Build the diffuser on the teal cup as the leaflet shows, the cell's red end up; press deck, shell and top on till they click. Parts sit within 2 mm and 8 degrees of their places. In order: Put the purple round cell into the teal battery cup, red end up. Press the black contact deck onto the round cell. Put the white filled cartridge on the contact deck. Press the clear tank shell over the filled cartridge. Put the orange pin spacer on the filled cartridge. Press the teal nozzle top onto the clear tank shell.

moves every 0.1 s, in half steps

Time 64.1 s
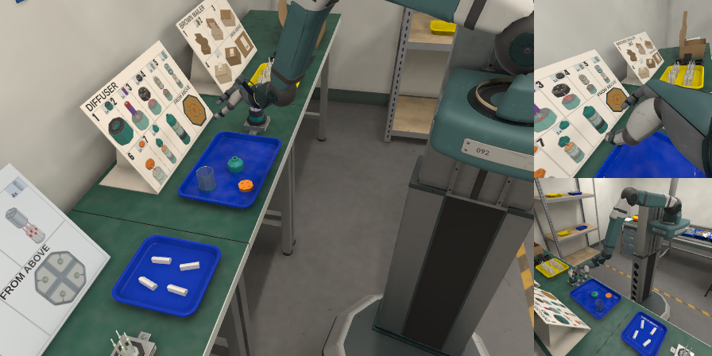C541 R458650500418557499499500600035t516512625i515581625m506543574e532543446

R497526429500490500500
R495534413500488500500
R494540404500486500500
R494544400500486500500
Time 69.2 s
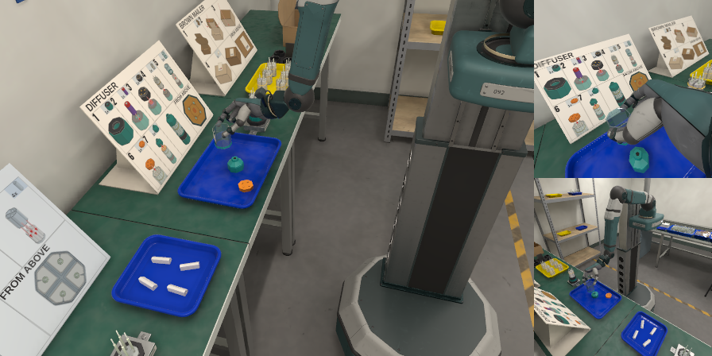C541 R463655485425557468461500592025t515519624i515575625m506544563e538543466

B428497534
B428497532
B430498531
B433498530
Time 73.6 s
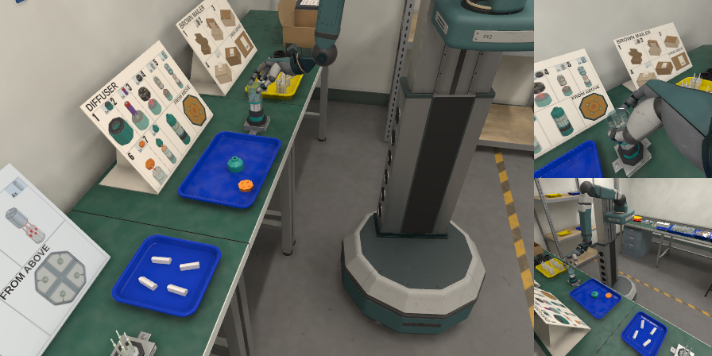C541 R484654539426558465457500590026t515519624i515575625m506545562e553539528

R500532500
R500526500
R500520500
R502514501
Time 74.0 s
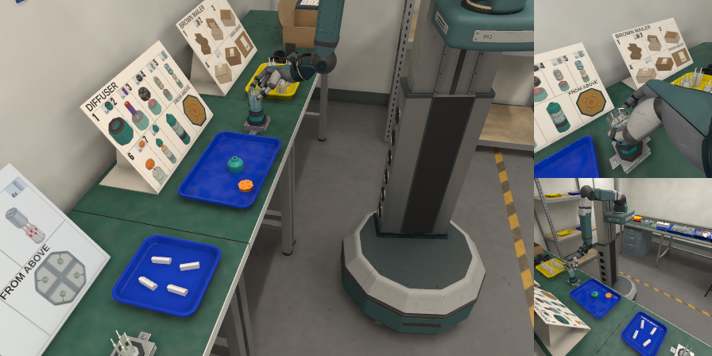C541 R484659539426558465457500590026t515519624i515575625m506545562e552544528

R502508501
R502506501
R500506500
R500506500
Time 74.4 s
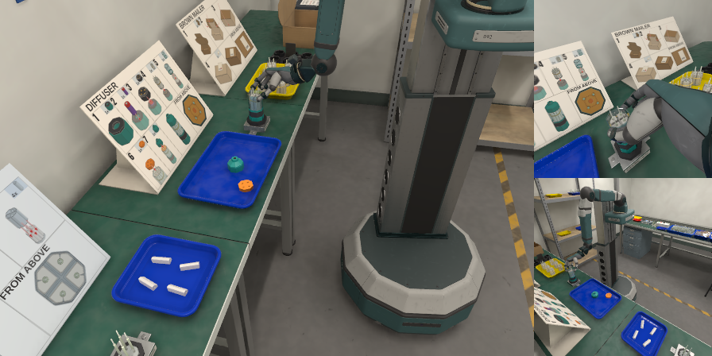C541 R484661540426558465457500590026t516519624i515575625m506545562e552546528

hold
hold
R500506500t501514498i501485497m500499501
R500510500t502526493i503473492m500499502
R500512500t503539486i505462485
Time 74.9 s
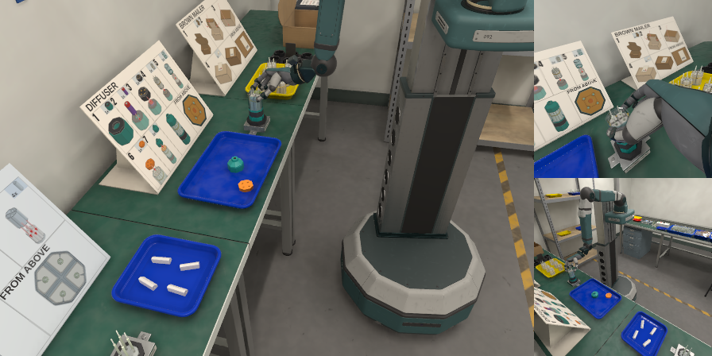C541 R484661540426557465457500590025t517520624i515574625m506545563e552547528

R500516500501500498500t502540486i505462485m500501500
R500518500
R500518500m500500499
R500520500
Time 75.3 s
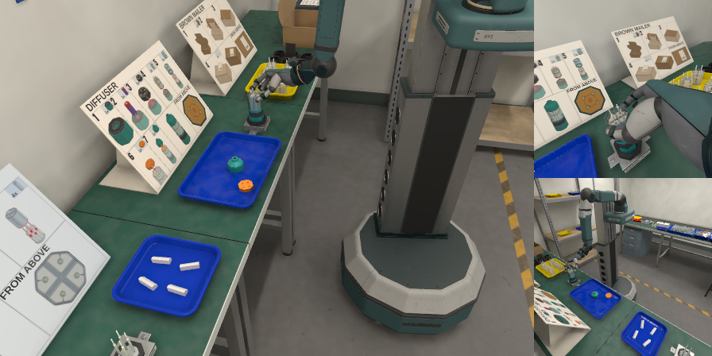C541 R484662540426557465457499590024t520520624i519573625m506545563e551548528

R501522498
hold
R500520500
hold
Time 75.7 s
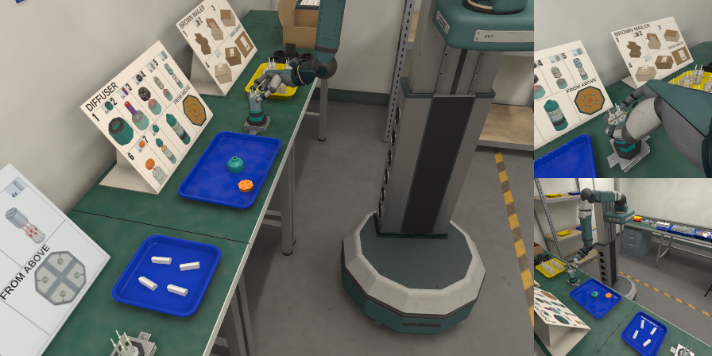C541 R484662540426557465457499590024t521520624i519573625m506545563e551549528

hold
R498512499t498531491i500471491
R498504499t499511498i499490498
R498500499t500499500i500501500
R500498500t501497500i502503500
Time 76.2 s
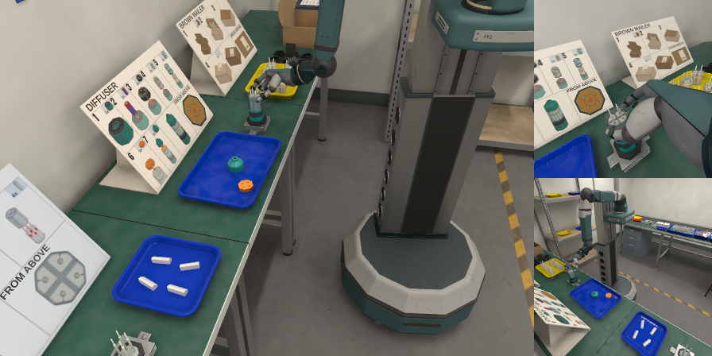C541 R484662540426558465457500590026t520519624i518575625m506545563e552547528

R500496500t501495500i502504500
R500494500501500498500t501499500i501501500
R504484502507496488500t499493500i499505501m500499502
R508472506514490478500t496495500i497503500m500499506
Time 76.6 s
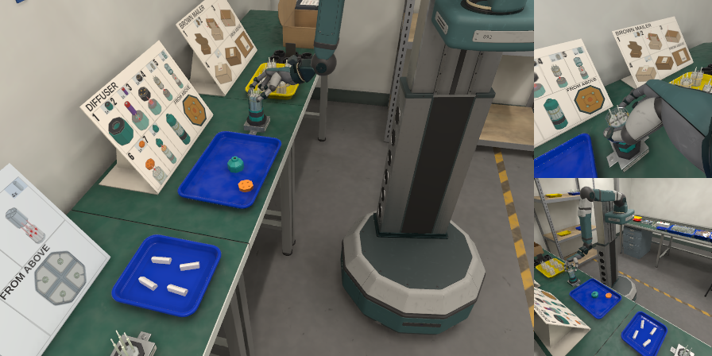C541 R484660540429561465456500590031t521515624i520579625m506544563e552544528

R510464506518486473500t495496500i496503500m500498507
R511466505518484473500t495502500m500500509
R509468504518484473500t497507500i498496500m500500505
R508468506516482472500t499501500i499500500m500501504
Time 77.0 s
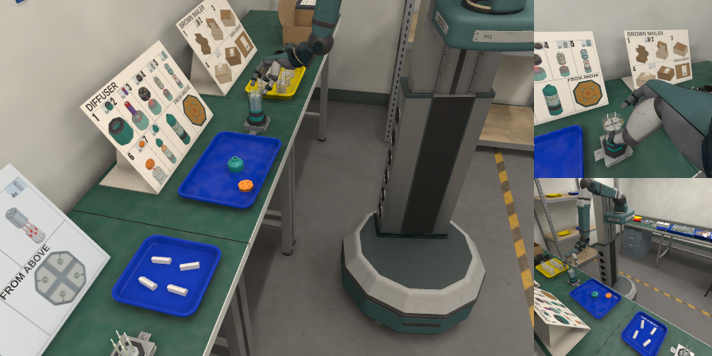C541 R487654541446578467446498584033t516514624i516581625m506543573e556531528

R508468506515482474500t500504500i500495500m500500501
R508470506514482476500t500498500i500501500m500500501
R506482502509488484500t500499500
R502492501i500502500
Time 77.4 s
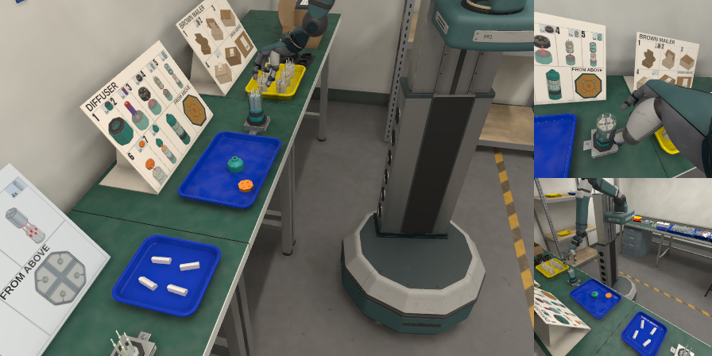C541 R489649542463588470437500577031t515515625i515579625m506543574e560522527

hold
hold
hold
B504500498
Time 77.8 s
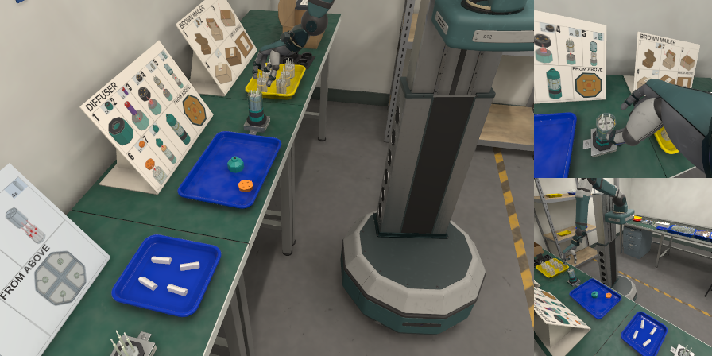C541 R489649542464588470437500577032t515514625i515580625m506543574e560522527

B511500496
B520500493
B528500489
B535500486
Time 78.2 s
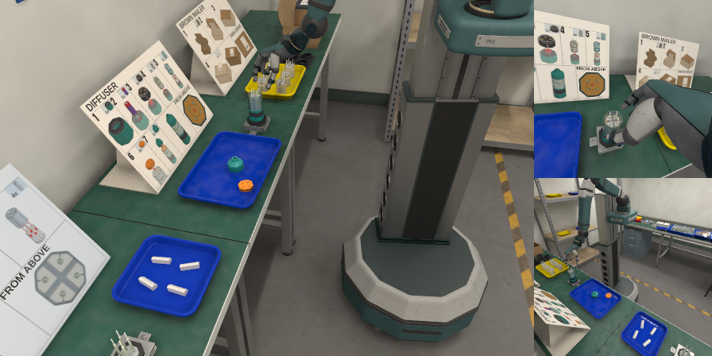C541 R489649536463588471438500579032t515514625i515580625m506543574e560522521

B542499483
B549499481
B555499479
B560499478
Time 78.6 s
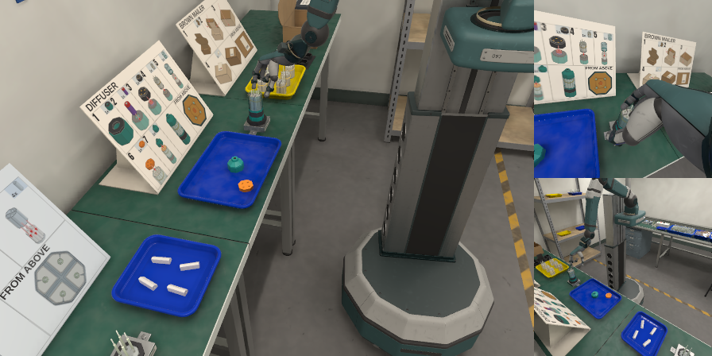C541 R488649524461588473443500582032t515514625i515580625m506543574e558522505

R500500500 B565499475
B569498474
B571498472
B573498472
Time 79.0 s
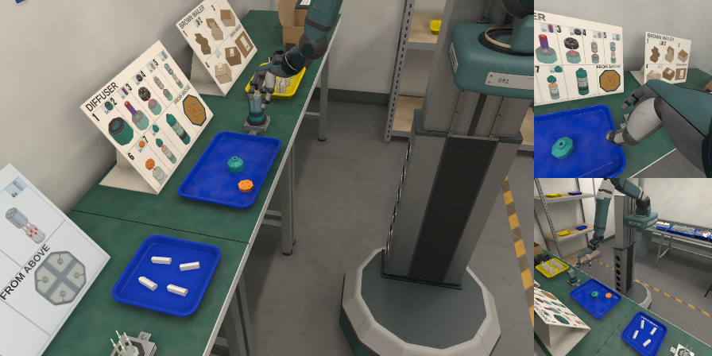C541 R485649506459588476450500586032t515514625i515580625m506543574e554522483

B574498473
B574498472
B573498473
B570498473
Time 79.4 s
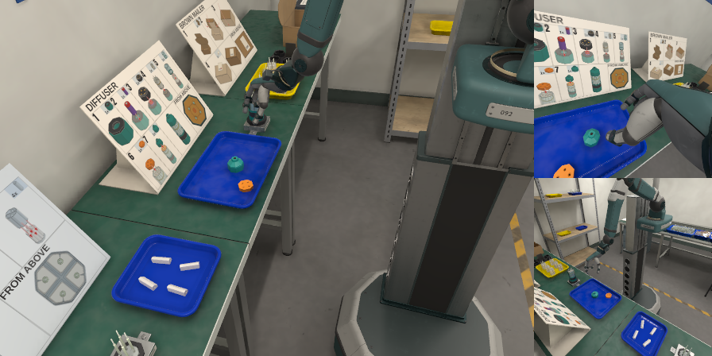C541 R481649488457588480457500590032t515514625i515580625m506543574e547522459

B567498474
B564498476
B560499478
B554499481
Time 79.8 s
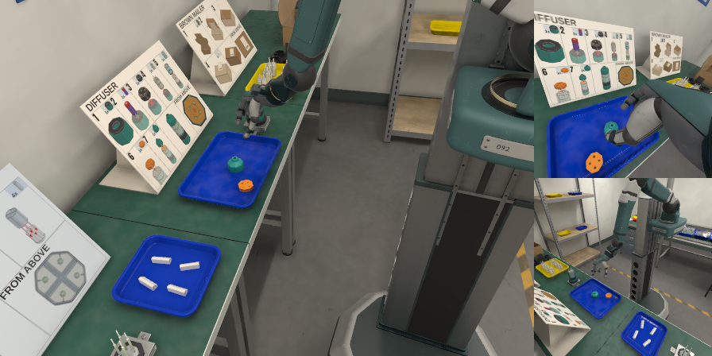C541 R476649472456588483464500593032t515514625i515580625m506543574e540522439

B547499482
B541499484
B534499487
B526499491
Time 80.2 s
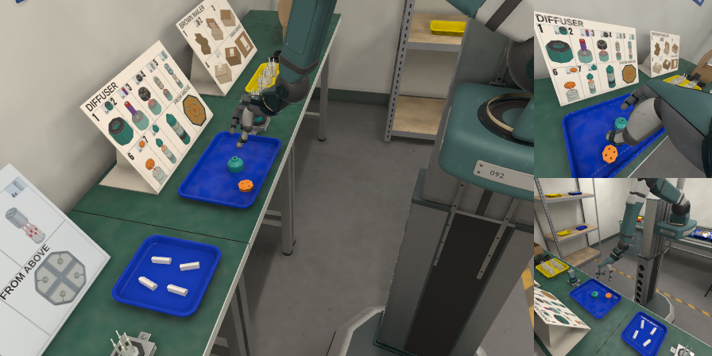C541 R473649463455588485468500595032t515514625i515580625m506543574e534522426

R500500500 B518500495
B509500498
hold
hold
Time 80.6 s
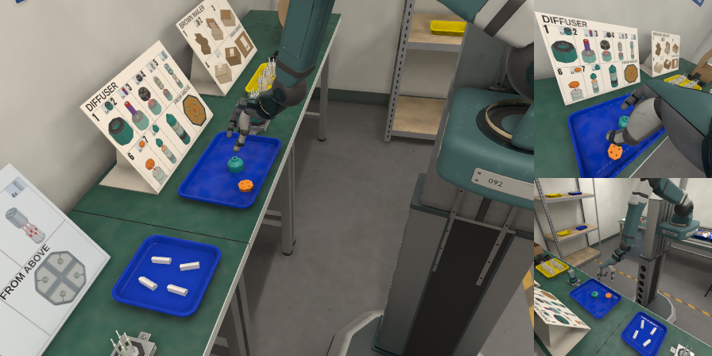C541 R472649461455588485468500595032t515514625i515580625m506543574e532522422

B500500500
R500508500e500508500
R499524497e500524500
R500540500e500540500
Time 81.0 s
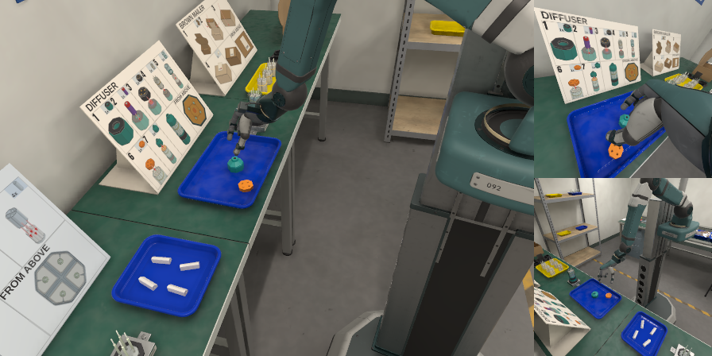C541 R471652460455588485468500595032t515514625i515580625m506543574e532524422

R500550500e497550501
R500552500e497552503
R500548500e497548501
R500542500e500544500
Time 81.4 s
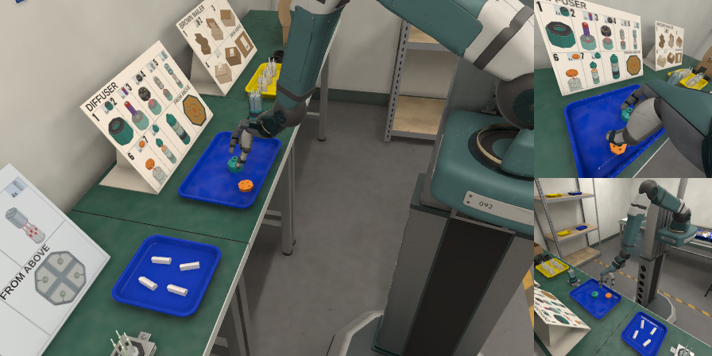C541 R471663461455588485468500595032t515514625i515580625m506543574e532535422

R502542501e500542500
R500540500e500540500
R500534500e503536499
R500522500e506524496
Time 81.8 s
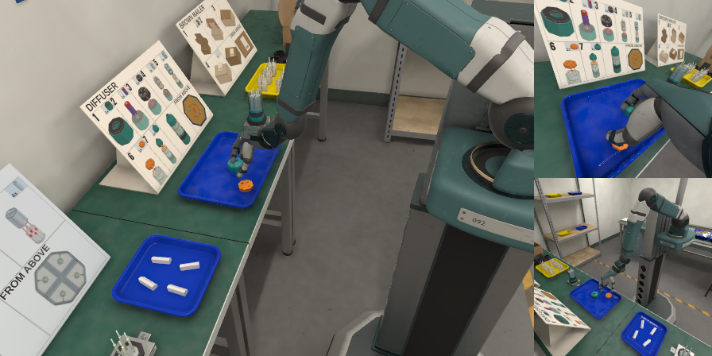C541 R471671461455588485468500595032t515514625i515580625m506543574e532543422

hold
hold
hold
hold
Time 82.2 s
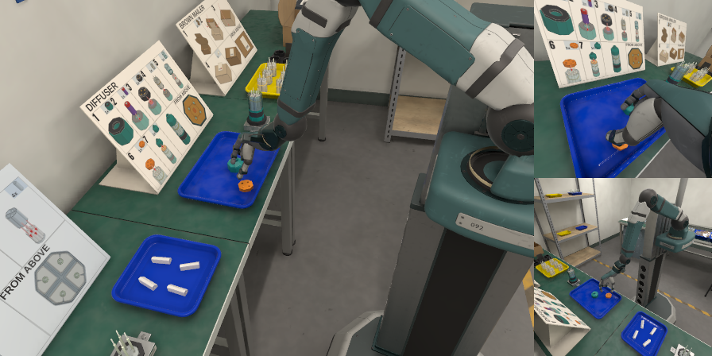C541 R472671461455588485468500595032t515514625i515580625m506543574e533544421

hold
R516510498498508510500
R529520497497518518500
R536528496494522524500
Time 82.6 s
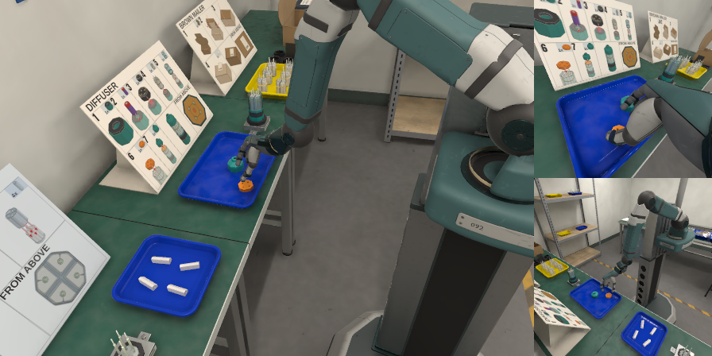C541 R475673460447584487476499597032t515514625i515580625m506543574e532546423

R535532495494520524500
R532534496494520524500
R525532497495516522500
R513520499498510514500
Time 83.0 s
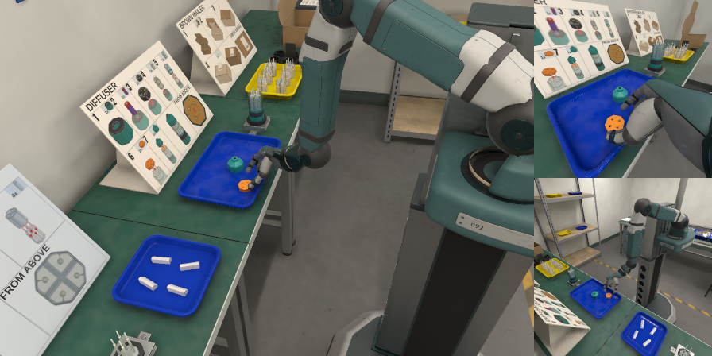C541 R480680460433574492489500599032t515514625i515580625m506543574e531555427

R504508500
hold
hold
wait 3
R493512506
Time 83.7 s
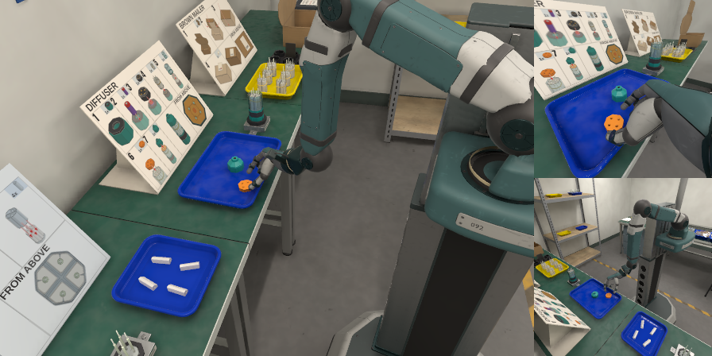C541 R481680460432573493489500599032t515514625i515580625m506543574e531556427

R487526510
R484530506
R485524500500498500500t500505500i500495500
R490514498
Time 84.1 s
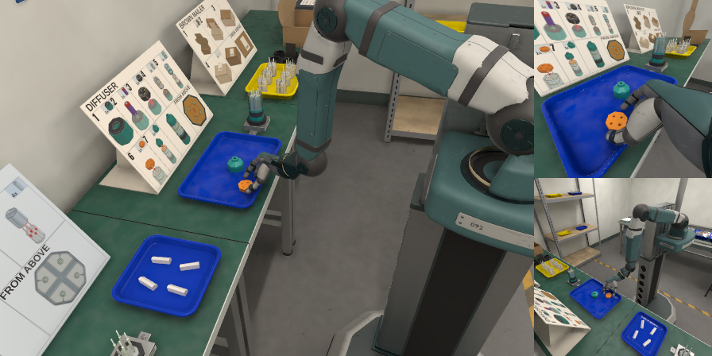C541 R478685461432573492488500599031t515515625i515579625m506543574e529562428

R496506500t500505500i500495500
Rt500504500i500495500
R500502500t500504500i500495500
Rt499504500i500495500
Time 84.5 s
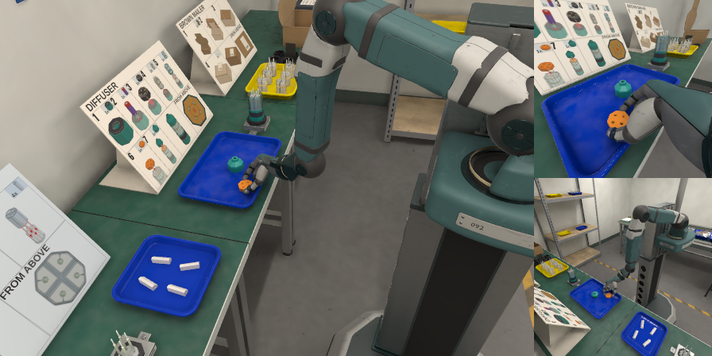C541 R477686461432573492488500599023t516520625i515573626m506543574e529563428

Rt499500500i500499500
Rt499504499i500495499m500500499
Rt500508498i501492498m500500497
R500500500t500511498i501490498
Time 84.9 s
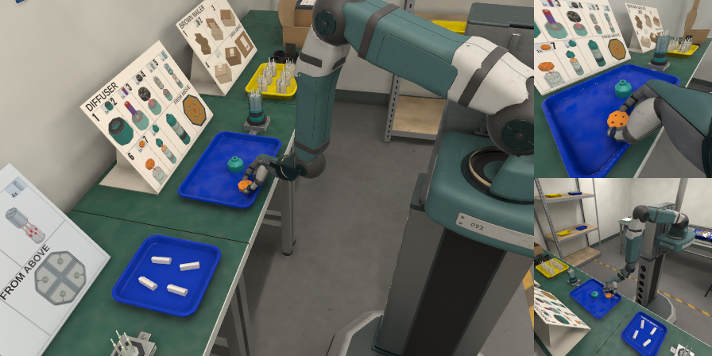C541 R477686461432573492488500599022t516520624i516571625m506543572e529563428

R500486500t500509498i501492498m500500497
R498470504t499506499i500495499m500500497
R485458515t499505499i500496499m500500497
R467458532m500500497
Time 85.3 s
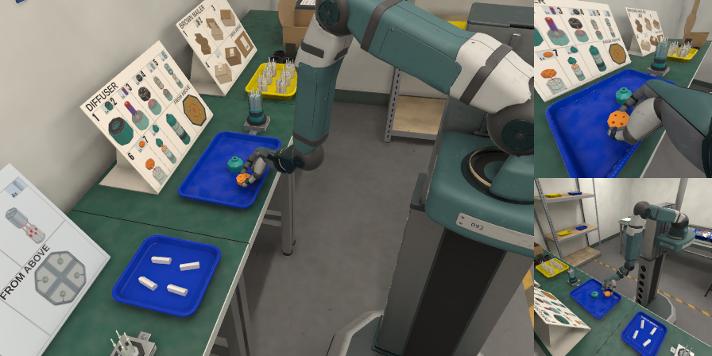C541 R475680463432573492488500599022t515521624i515571625m506543569e530558427

R447464549t500504500m500500497
R437474558m500501498
R433478563t501505499i501495499
R434484564t501507499i501494499
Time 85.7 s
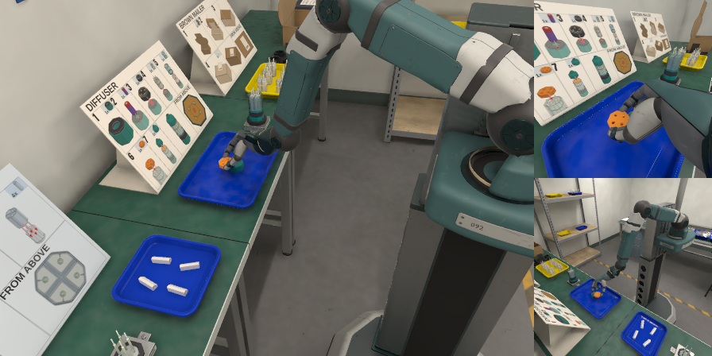C541 R461674475432573492488500599022t515520624i515571625m506544566e530557427

R443490559t501508499i501493499m500500499
R457494547t501509499i501492499m500500498
R476496527t501510498i501491498m500500497
Rt501510498i501489498
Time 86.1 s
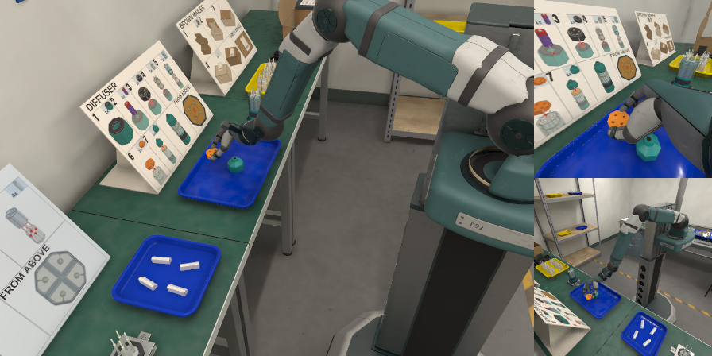C541 R453673483432573492489500599021t516521624i516571625m506544564e529562428

R501498503t500507499i500493499m500501498
Rt500504499i500496499m500501500
R502500501500500500500m500500502
R500500500m500499503
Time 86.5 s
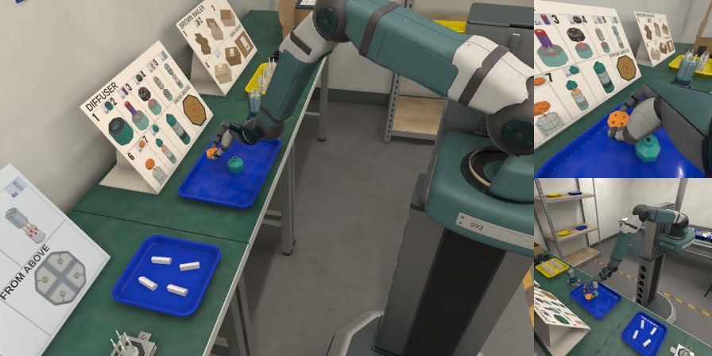C541 R454673483432573493489500599022t516521624i515571625m506545564e529562428

Ri501495500 B502500497
R500500500 B508500487
B516500472
R501500498 B525499457
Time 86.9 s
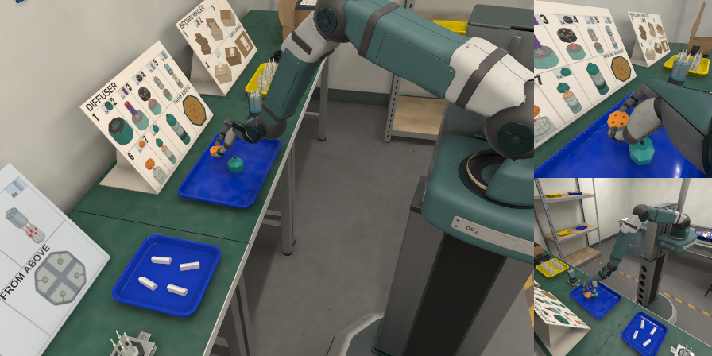C541 R457673487432573496494500600022t516521624i515571626m506544566e530562428

R500500500 B532498444
R502500501 B537498435
B541497430
B543497427
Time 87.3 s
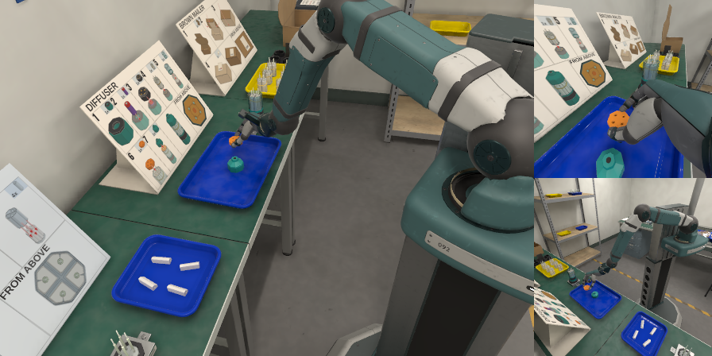C541 R471673499433573510514500599022t516521624i515571626m506544566e531562427

B544497426
R500500500 B541497430
R501500503 B538498435
B532498445
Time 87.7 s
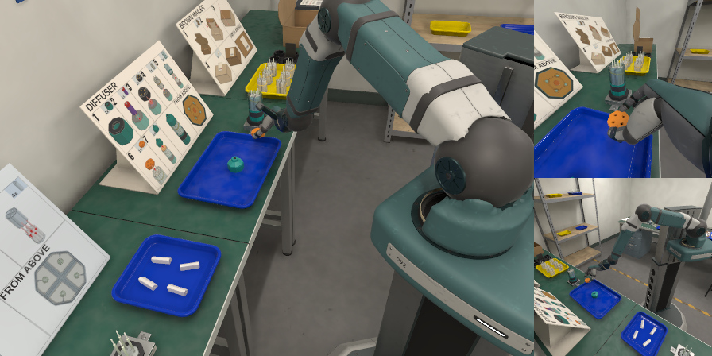C541 R487673507436573523533500594022t516521624i515571626m506544566e531562425

B525499456
R500500500 B517499470
B509499485
R498500499
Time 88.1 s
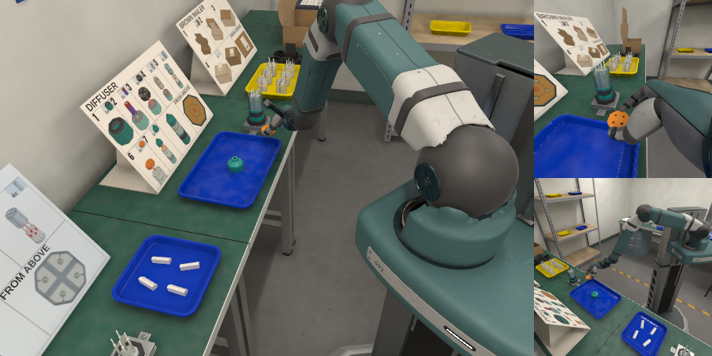C541 R493673509438573528540500592022t516521624i515571626m506544566e531562424

hold
hold
R500478500 B500500500
R499456502
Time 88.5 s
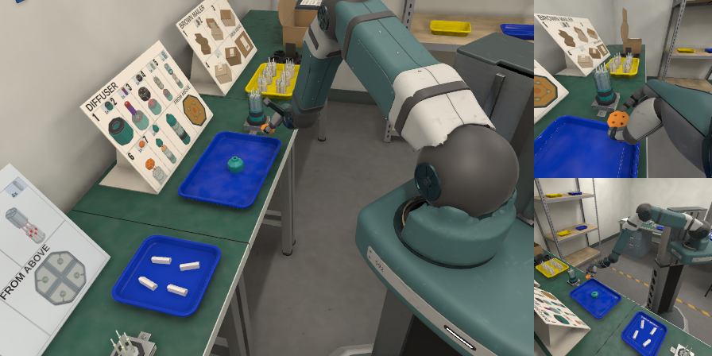C541 R493670510438573528540500592022t516521624i515571626m506544566e531561424

R495436511
R492428525
R483426545
R476432562
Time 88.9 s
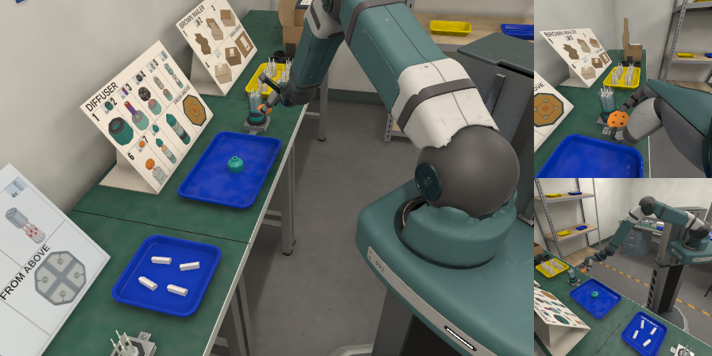C541 R491656516438573527540500592022t516521624i515571626m506544566e532552421

R473446575
R472460582
R474476578t501506500i500494499
R479492567t501507499i500493498
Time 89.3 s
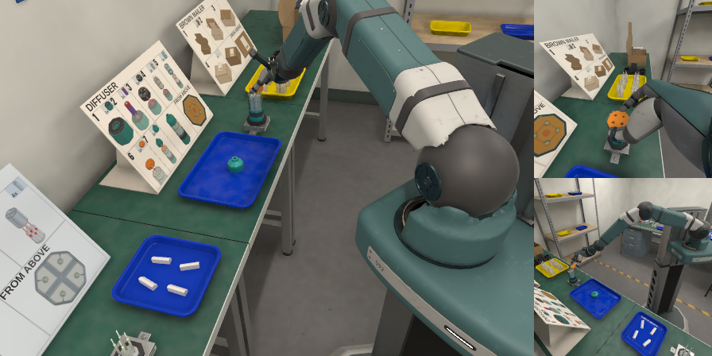C541 R485649533438574527540500592022t516521624i515571626m506544566e531559423

R486508548t501508499i500492498m500500499
R491518531t501509498i501491498m500501498
R498514514t501510498i502490498
R500506504t500507499i501494499m500501498
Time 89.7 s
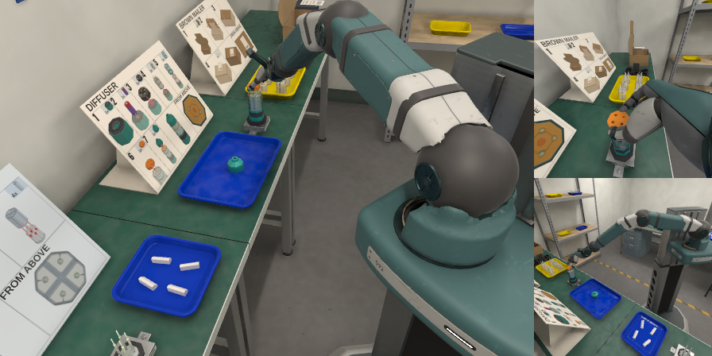C541 R483651538438573527540500592022t517521624i515571625m506545564e530568425

Rt500504499i501496499m500499500
Rm500499501
Rm500499502
Rm500500502
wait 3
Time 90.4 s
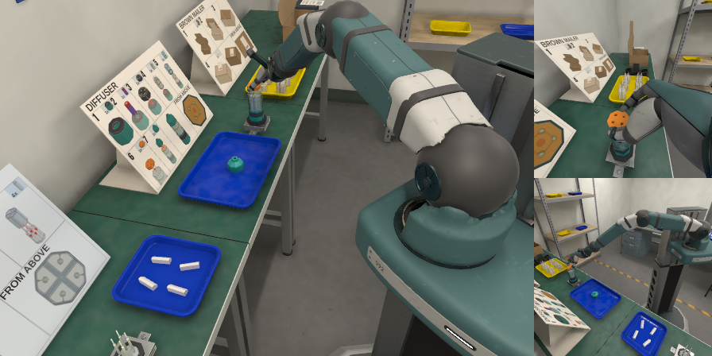C541 R483651538438573527540500592022t516520624i515571625m506544566e531569425

R502504501
R501506503
R501508503
R499508502
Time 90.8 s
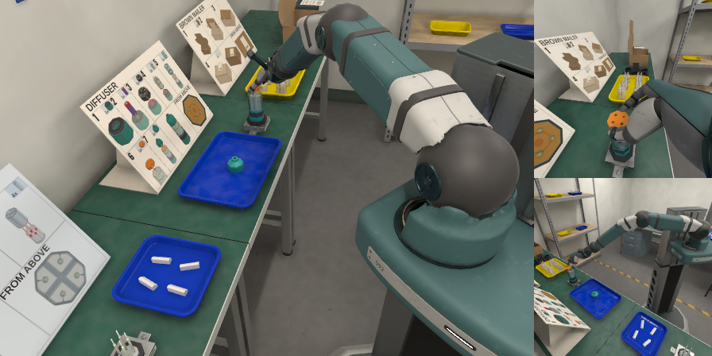C541 R483653539438573527540500592022t516520624i515571625m506544566e531570426

R500512500
R501514498
R501514498
R500512500
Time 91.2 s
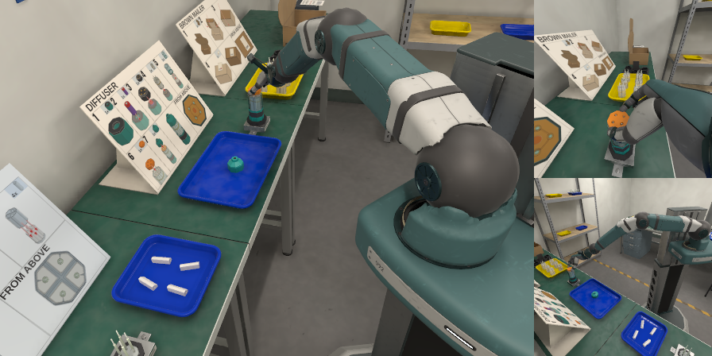C541 R483655539438573527540500592022t516520624i515571625m506544566e530572426

R500510500
R502508501
R502506501
R500504500
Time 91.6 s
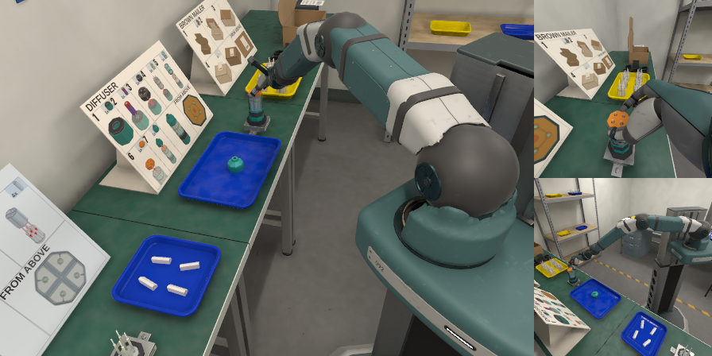C541 R484657539438573527540500592022t516520624i515571625m506544566e530574426

Rt499505500m500500501
hold
hold
Rt500502500i500498500
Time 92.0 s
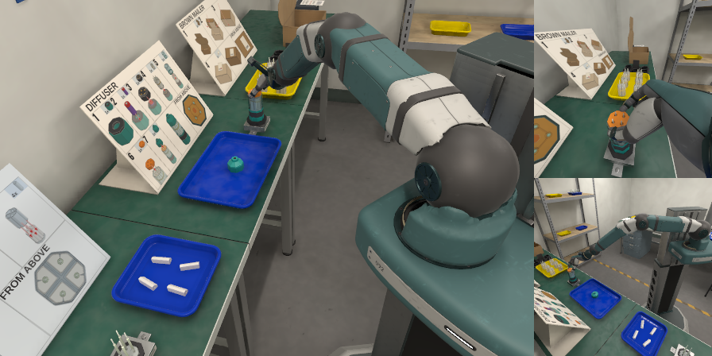C541 R483657539438573527540500592022t516520625i515571625m506544567e530574426

Rt501500500i500499500m500500499
Rt501498500i500502500
Rt500497500i500503500
hold
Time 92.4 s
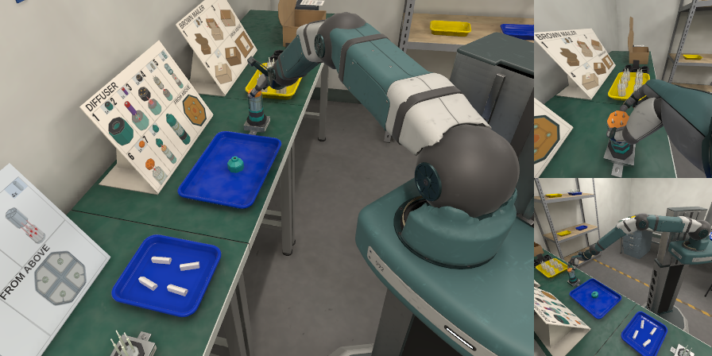C541 R483657539438573527540500592026t516518625i515574625m506544566e530574426

Ri500502500m500500501
Ri500502500m500499504
Ri500502500m500500506
Rt499499500m500500506
hold
